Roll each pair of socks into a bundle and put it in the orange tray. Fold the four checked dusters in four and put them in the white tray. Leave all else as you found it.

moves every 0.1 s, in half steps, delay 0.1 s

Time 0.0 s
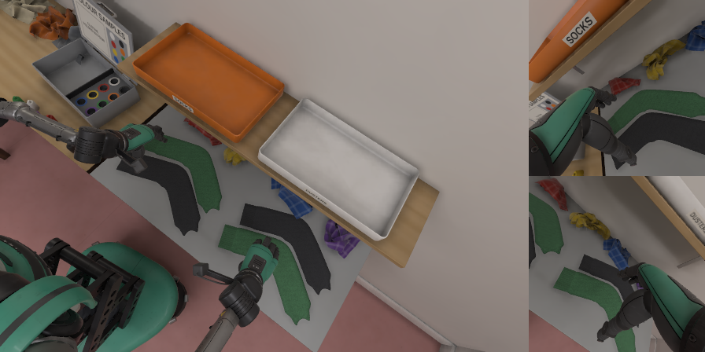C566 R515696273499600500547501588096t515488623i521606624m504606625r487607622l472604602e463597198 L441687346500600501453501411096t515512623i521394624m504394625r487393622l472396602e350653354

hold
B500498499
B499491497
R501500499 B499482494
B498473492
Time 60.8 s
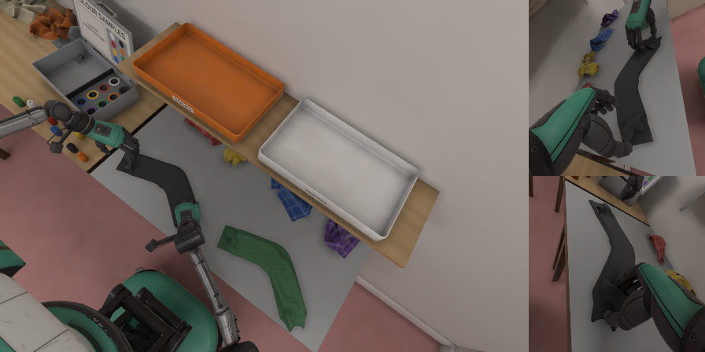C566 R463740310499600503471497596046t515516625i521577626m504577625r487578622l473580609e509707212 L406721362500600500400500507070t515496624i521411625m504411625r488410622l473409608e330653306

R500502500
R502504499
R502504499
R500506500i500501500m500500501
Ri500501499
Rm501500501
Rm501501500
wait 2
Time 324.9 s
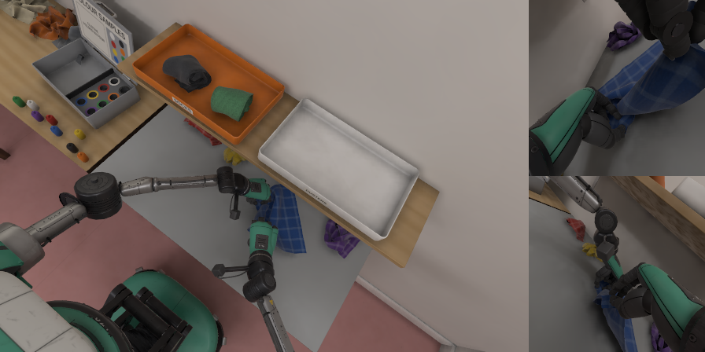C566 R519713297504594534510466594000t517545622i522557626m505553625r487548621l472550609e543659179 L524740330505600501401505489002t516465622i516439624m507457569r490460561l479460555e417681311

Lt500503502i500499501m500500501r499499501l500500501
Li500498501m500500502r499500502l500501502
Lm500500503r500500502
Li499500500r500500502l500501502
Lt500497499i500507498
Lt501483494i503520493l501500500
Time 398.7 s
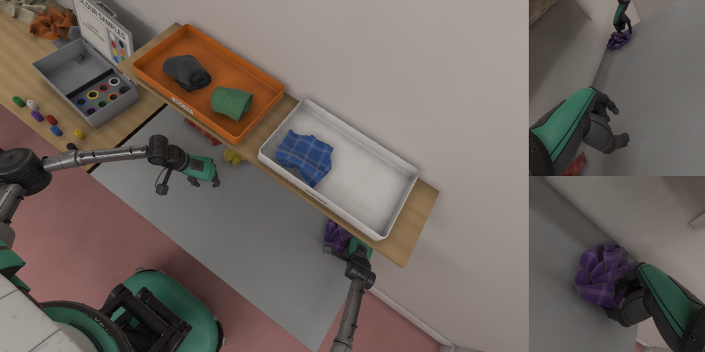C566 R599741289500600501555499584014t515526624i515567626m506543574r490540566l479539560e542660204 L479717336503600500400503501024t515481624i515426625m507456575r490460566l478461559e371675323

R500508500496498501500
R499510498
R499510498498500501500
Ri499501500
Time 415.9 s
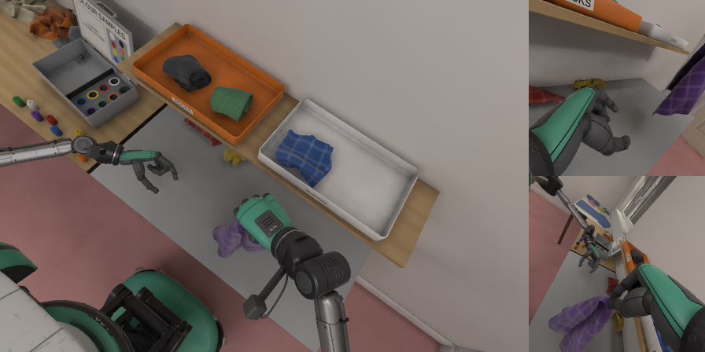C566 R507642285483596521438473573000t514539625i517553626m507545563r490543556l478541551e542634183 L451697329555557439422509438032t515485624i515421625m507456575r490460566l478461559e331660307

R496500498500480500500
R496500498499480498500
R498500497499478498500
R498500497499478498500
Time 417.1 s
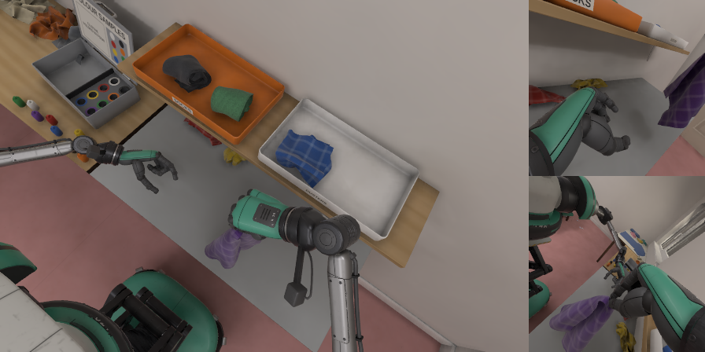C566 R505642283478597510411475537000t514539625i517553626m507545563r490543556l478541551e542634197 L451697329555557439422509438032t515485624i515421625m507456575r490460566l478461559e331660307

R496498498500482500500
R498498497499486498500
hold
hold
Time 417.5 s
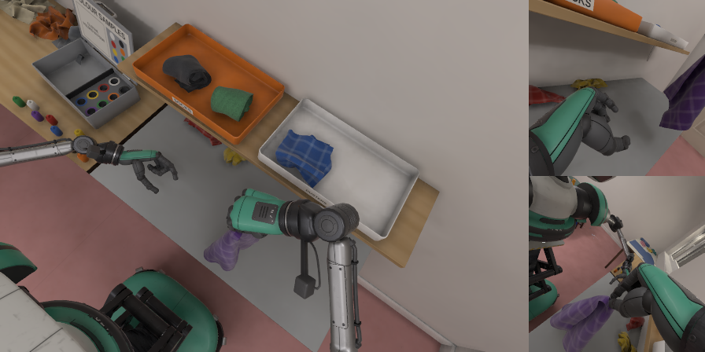C566 R504642283477597506406476524000t514539625i517553626m507545563r490543556l478541551e542634201 L451697329555557439422509438032t515485624i515421625m507456575r490460566l478461559e331660307

hold
hold
hold
hold
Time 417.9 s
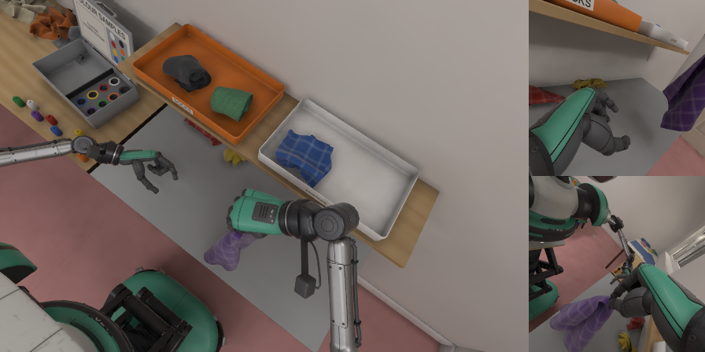C566 R504642282477597506406476524000t514539625i517553626m507545563r490543556l478541551e542634202 L451697329555557439422509438032t515485624i515421625m507456575r490460566l478461559e331660307

hold
hold
hold
hold
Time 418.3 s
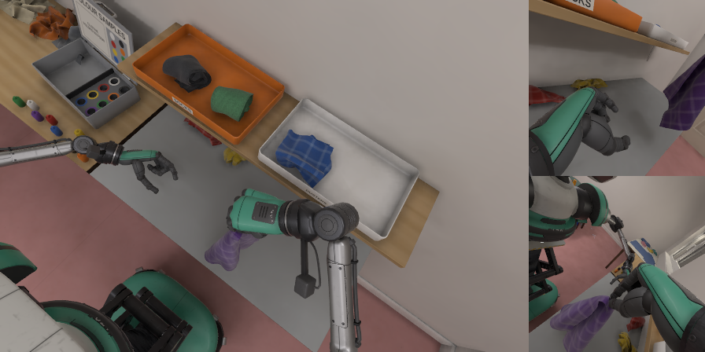C566 R504642283477597506406476524000t514539625i517553626m507545563r490543556l478541551e542634202 L451697329555557439422509438032t515485624i515421625m507456575r490460566l478461559e331660307

hold
hold
hold
hold
hold
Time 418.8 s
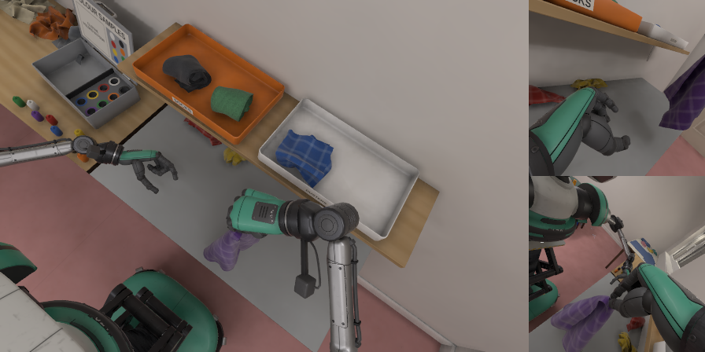C566 R504642283477597506406476524000t514539625i517553626m507545563r490543556l478541551e542634202 L451697329555557439422509438032t515485624i515421625m507456575r490460566l478461559e331660307

hold
hold
hold
hold
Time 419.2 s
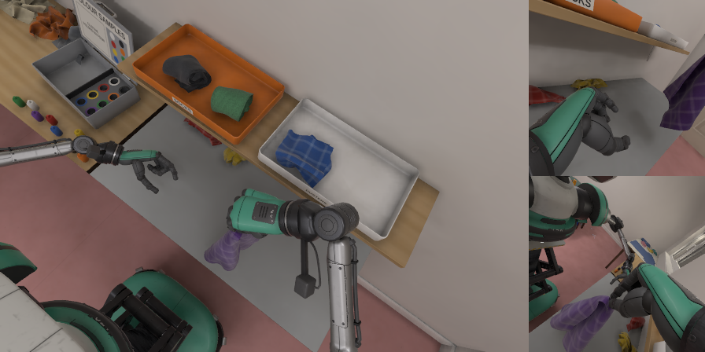C566 R504642283477597506406476524000t514539625i517553626m507545563r490543556l478541551e542634202 L451697329555557439422509438032t515485624i515421625m507456575r490460566l478461559e331660307

hold
hold
hold
hold
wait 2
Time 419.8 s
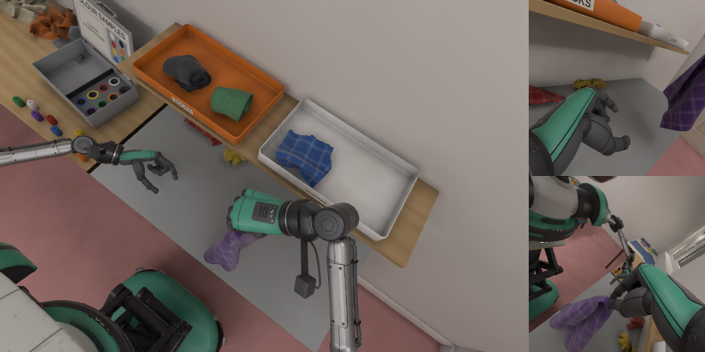C566 R504642283477597506406476524000t514539625i517553626m507545563r490543556l478541551e542634202 L451697329555557439422509438032t515485624i515421625m507456575r490460566l478461559e331660307

hold
hold
hold
hold
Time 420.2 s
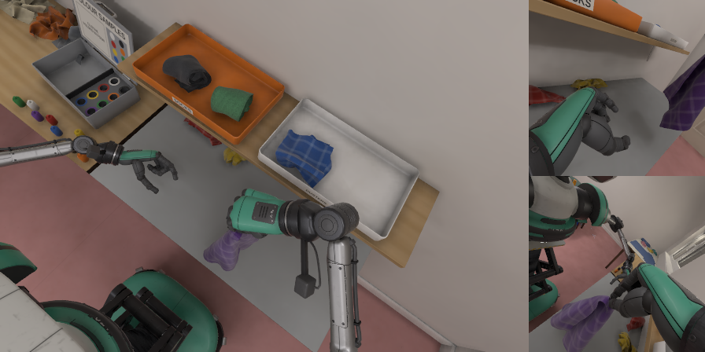C566 R504642283477597506406476524000t514539625i517553626m507545563r490543556l478541551e542634202 L451697329555557439422509438032t515485624i515421625m507456575r490460566l478461559e331660307

hold
hold
hold
R500500500500504500500 L510496490499494498500t500496500i500503500
R499500498500508500500 L524494478496490498500t500490500i500508500
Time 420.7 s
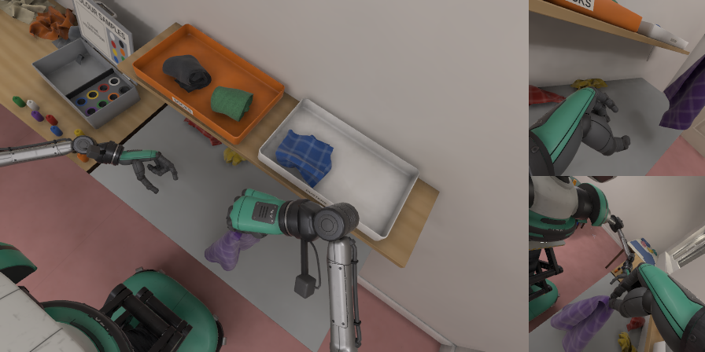C566 R504642283477597506406476524000t514539625i517553626m507545563r490543556l478541551e542634202 L452697328556557440423509437031t515485624i515421625m507456575r490460566l478461559e331660307

R499498498501514502500 L535492470493486497500t500498500i500503500
R499498498501516502500 L542490466492484496500t500488498i501511499m500500498r500499499l501500499
R500500497500516500500 L542490463492482496500t500499500i500501500m499500500r499500500l501500500
R500500500500516500500 L541490464492482496500t500497500i500503500
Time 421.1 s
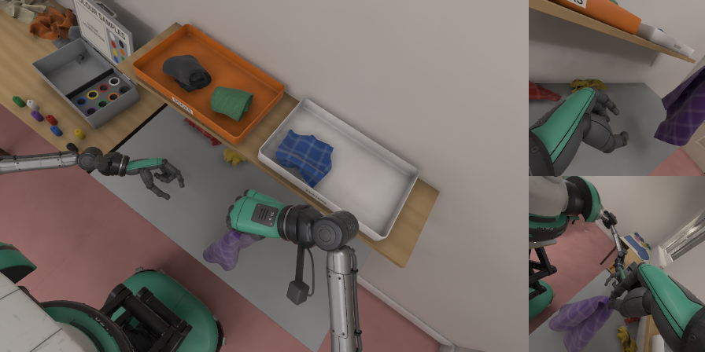C566 R504642283477597509409475532000t514539625i517553626m507545563r490543556l478541551e542635198 L459696323562553442429507430021t515478624i515428625m507456574r490460566l479461559e332661307

R500498500500516500500 L539490468492484496500i500501501m500500501r500500501
R499498498500514500500 L537490469493486497500t501484496i502516496m500500498r500499499l500500499
R499498498500514500500e501494480 L537492469493484497500t500499500i500501500m501500500r500500501l500501500e519540506
R500498500501514502500 L541494469492482496500t500494499i500506499m500500499r500500499e524564500
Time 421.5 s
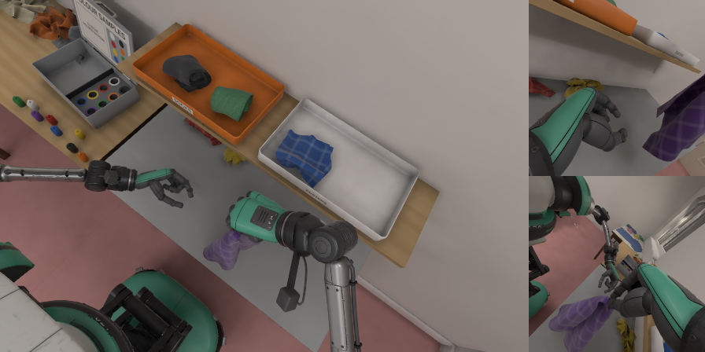C566 R504642283478597511413476544000t514539625i517553626m507545563r490543556l478541551e543635195 L468693314570548448438505421006t516468622i517439623m506456573r490460565l479461559e335663310

R499500498501516502500 L546496468492480496500t499507502i498493502m500500501r500500501l500500501
R499500498500516500500 L550496470494480495500t500495499i500505499m499500500r500500499l500499499
R499500498500516500500 L551500469495480493500t500504501i499496501m500500501r500500501l500499500
R500498500500516500500 L551502469495480493500t500503501
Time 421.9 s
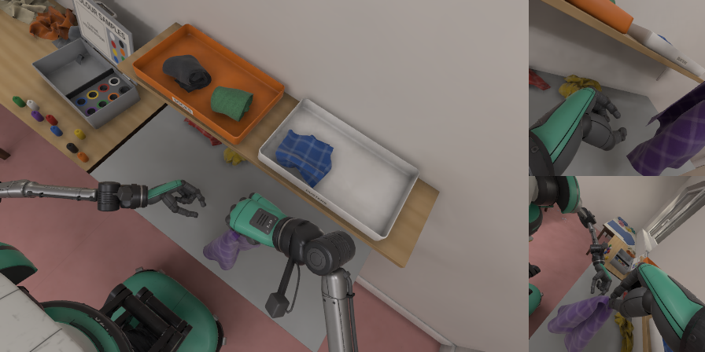C566 R504642282480597514419475554000t514539625i517553626m507545563r490543556l478541551e543634190 L479693307579543455450502414007t515469623i516437624m506456574r490460566l478461559e343680309

R500498500500514500500 L548502471494480495500
R499498498500512500500 L540500474494484495500
R499500498500510500500 L529500479496488498500
L516500489499494498500
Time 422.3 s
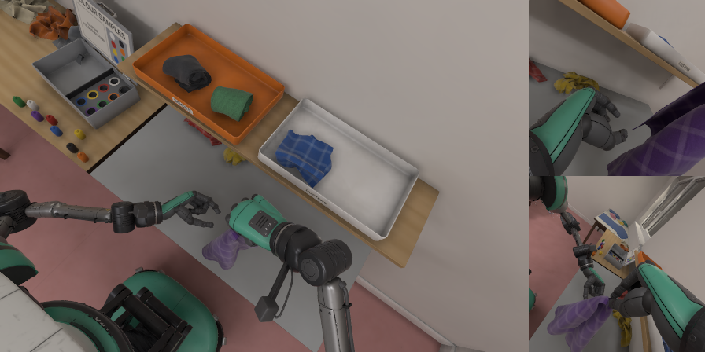C566 R504642283481597515425475561000t514539625i517553626m507545563r490543556l478541551e543634187 L488693302585538463460500408013t515473624i515433625m506456574r490460566l478460559e356698303

L505500497
R500498500
hold
hold
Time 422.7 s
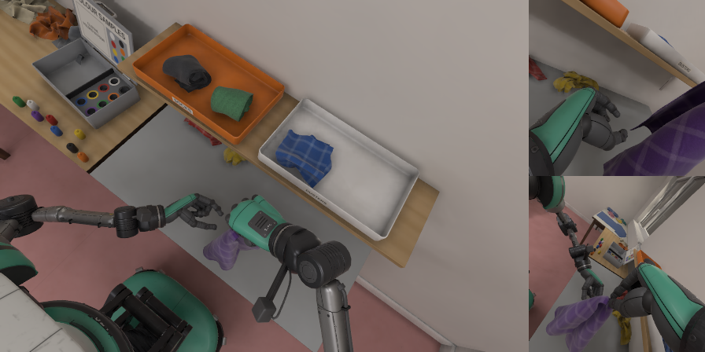C566 R504642283481597516426476563000t514539625i517553626m507545563r490543556l478541551e543634186 L490693301586537465463500407014t515473624i515433625m506456574r490460566l478460559e359701301

hold
hold
hold
hold
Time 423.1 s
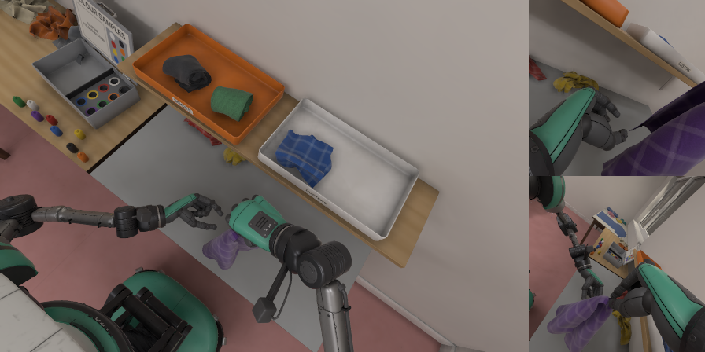C566 R504642282481597516426476563000t514539625i517553626m507545563r490543556l478541551e543634186 L490693300586537465462500407014t515473624i515433625m506456574r490460566l478460559e359701301

hold
hold
hold
hold
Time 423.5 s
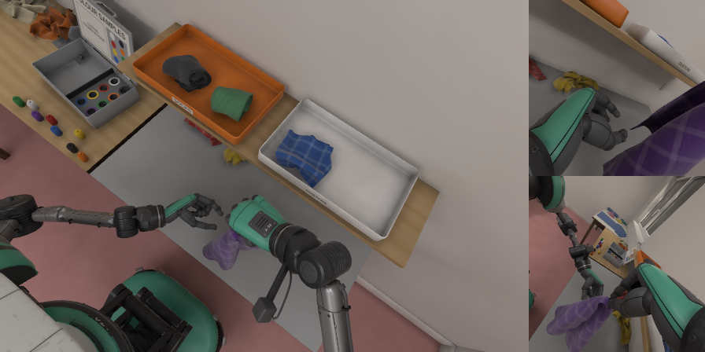C566 R504642282481597516426476563000t514539625i517553626m507545563r490543556l478541551e543634186 L490693300586537465462500407014t515473624i515433625m506456574r490460566l478460559e359701301

hold
hold
hold
hold
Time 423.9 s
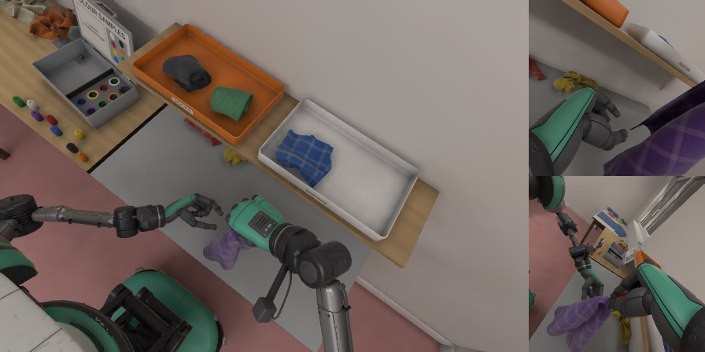C566 R504642282481597516426476563000t514539625i517553626m507545563r490543556l478541551e543634186 L490693300586537465462500407014t515473624i515433625m506456574r490460566l478460559e359701301

hold
hold
hold
hold
hold
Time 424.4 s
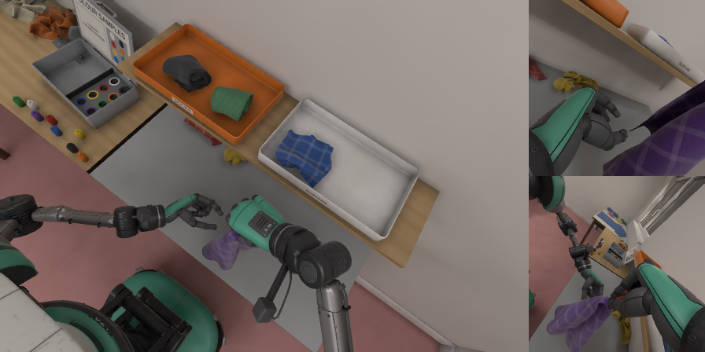C566 R504642282481597516426476563000t514539625i517553626m507545563r490543556l478541551e543634186 L490693300586537465462500407014t515473624i515433625m506456574r490460566l478460559e359701301

hold
hold
hold
L505502494500496500500e510506498
L514504488500492500500
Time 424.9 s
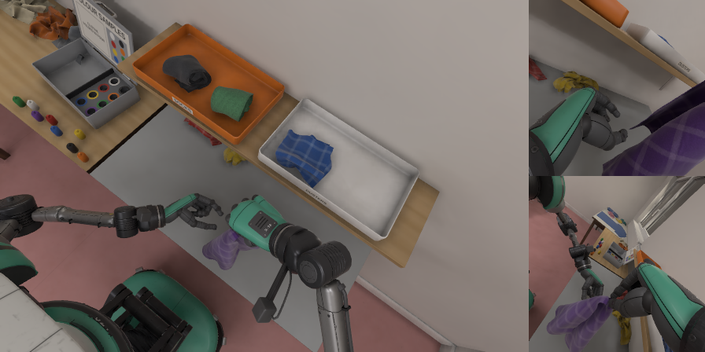C566 R504642282481597516426476563000t514539625i517553626m507545563r490543556l478541551e543634186 L490693300586537465462500407014t515473624i515433625m506456574r490460566l478460559e359701301

L519506485501488502500
L523506481501486502500
L526506482500486500500
L526506482500488500500
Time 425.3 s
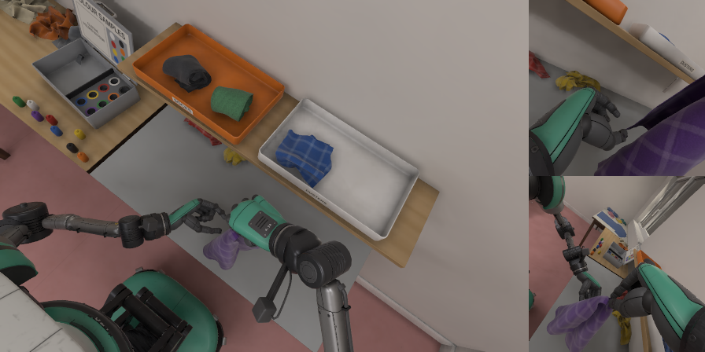C566 R504642282481597516426476563000t514539625i517553626m507545563r490543556l478541551e543634186 L493694298588538471469500405014t515473624i515433625m506456574r490460566l478460559e365707297

L527506486500492500500
L528506490
L524506496
L519506496
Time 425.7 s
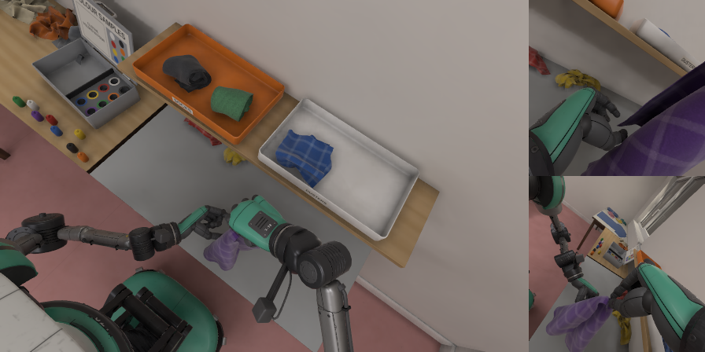C566 R504642282481597516426476563000t514539625i517553626m507545563r490543556l478541551e543634186 L499695295590538478476500403014t515473624i515433625m506456574r490460566l478460559e373712292

L510502498
hold
hold
hold
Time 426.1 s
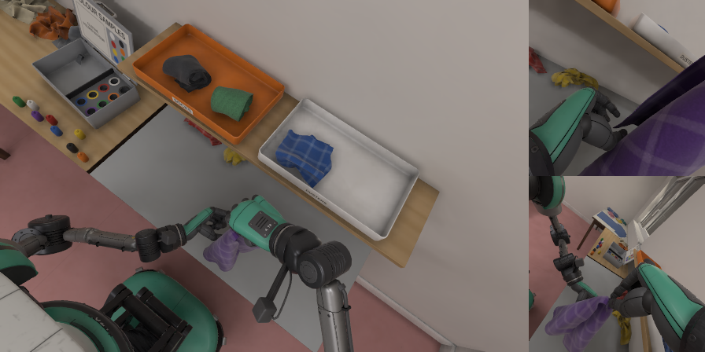C566 R504642282481597516426476563000t514539625i517553626m507545563r490543556l478541551e543634186 L503696294590538478476500403014t515473624i515433625m506456574r490460566l478460559e376713292

hold
hold
hold
hold
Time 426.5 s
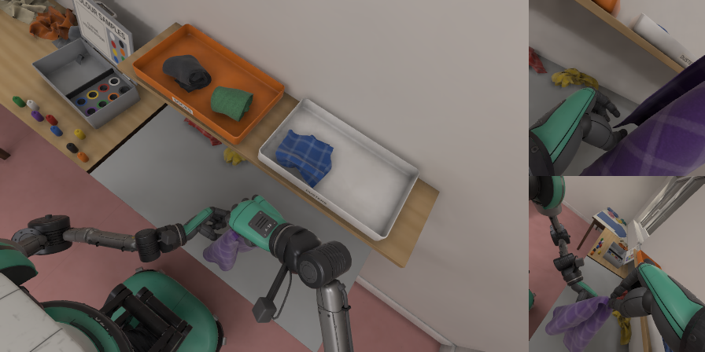C566 R504642282481597516426476563000t514539625i517553626m507545563r490543556l478541551e543634186 L503696294590538478476500403014t515473624i515433625m506456574r490460566l478460559e376713292

hold
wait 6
L502502499t500496500i500503500
L502504499t500494500i500505500
Li500505500
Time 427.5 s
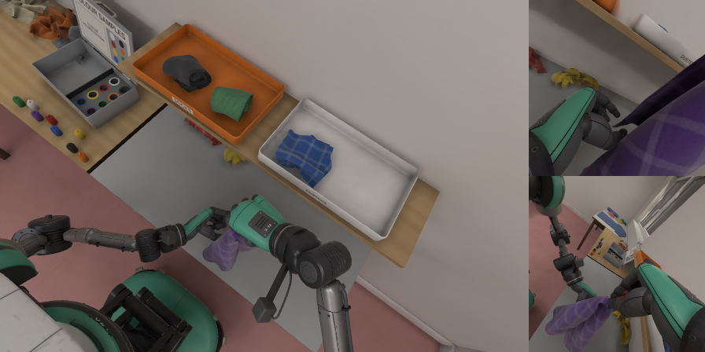C566 R504642282481597516426476563000t514539625i517553626m507545563r490543556l478541551e543634186 L503697294590538478476500403011t515472624i515434625m506456574r490460566l478460559e376713292

Lt500495500i501505500
Lt500496500i501505500
Lt500496500i501505500
Lt500495500i500505500
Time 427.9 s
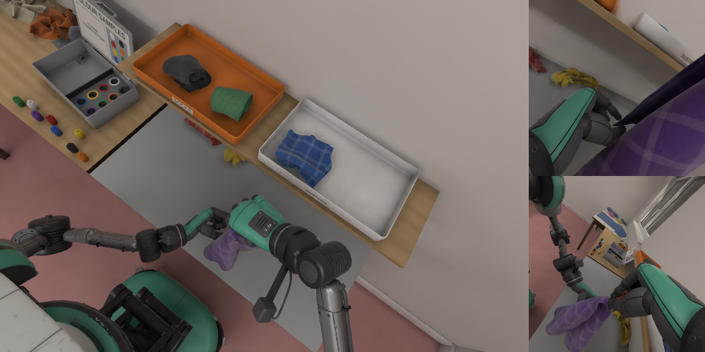C566 R504642282481597516426476563000t514539625i517553626m507545563r490543556l478541551e543634186 L503697294590538478476500403002t515465624i516441626m506456574r490460566l478460559e376713291

Lt500495500i500505500
Lt500495500i501505500
Lt500495500i501506500
Lt500494500i501506499
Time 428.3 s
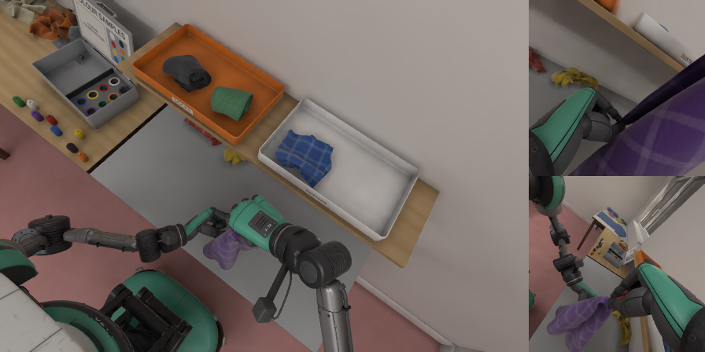C566 R504642282481597516426476563000t514539625i517553626m507545563r490543556l478541551e543634186 L503697294590538478476500403000t515461625i516445626m506456574r490460566l478460559e376713291

Lt500493499i501507498
Lt500494499i500504499
Lt501486495i502515495m500500499r500500498l501500499
Lt502476489i504526489m500500497r500500497l500500497
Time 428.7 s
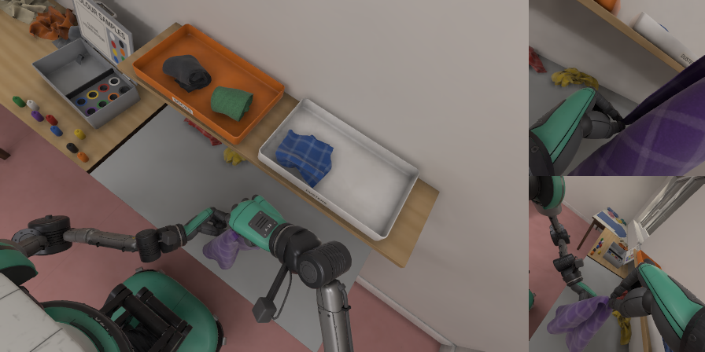C566 R504642282481597516426476563000t514539625i517553626m507545563r490543556l478541551e543634186 L503697294590538478476500403000t515460626i516446626m506456574r490460566l478460559e376713291

Lt504469484i507532483r500500497l501500497
Li506531484m500500497r500500497
Lt503468485m500500497r500500497l501499498
Lm500500497r500500497l500500498
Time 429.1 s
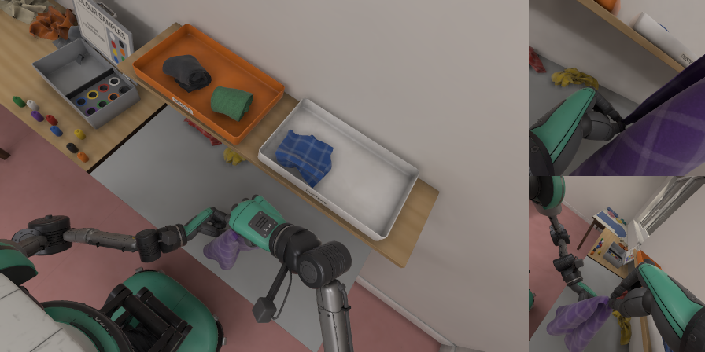C566 R504642282481597516426476563000t514539625i517553626m507545563r490543556l478541551e543634186 L503697294590538478476500403000t516460625i517448626m506456571r490460563l479460556e376713291

Lm500500497r500500497l500500498
Lm500500497r500500497l500500498
Lm500500497l500499498
Lm500500497r500499498l500499498
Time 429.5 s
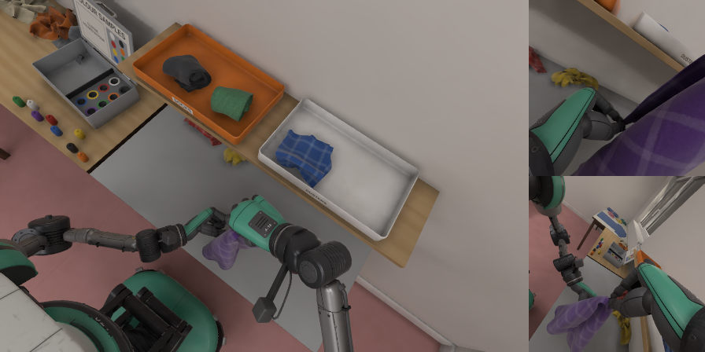C566 R504642282481597516426476563000t514539625i517553626m507545563r490543556l478541551e543634186 L503697294590538478476500403000t516460625i517448626m506456567r490460559l479460554e376713291

Lm500500497r500499498l500499498
Lm500499498
Lm500499498r500499499l500499499
hold
Lr499498499
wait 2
